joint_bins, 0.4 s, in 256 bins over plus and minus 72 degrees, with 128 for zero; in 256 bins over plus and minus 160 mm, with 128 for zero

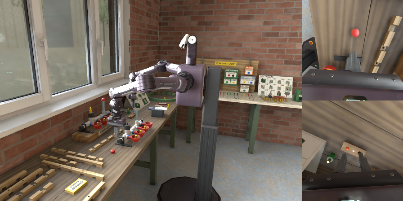R joints 100 29 -125 65 -66 21 100, 601 -259 108, -1 0 -100, -48 88 0, 32. L joints 107 63 -125 100 -69 4 34, 460 358 101, 0 0 -100, 100 -2 0, 0. Torso joints 734. Base. Camera -128 1502 692, 29 -92 -27, -95 -30 2

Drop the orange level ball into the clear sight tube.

121 126 126 117 132 130 122 75 128 128 128 128 128 128 128 0 127 128 128 128
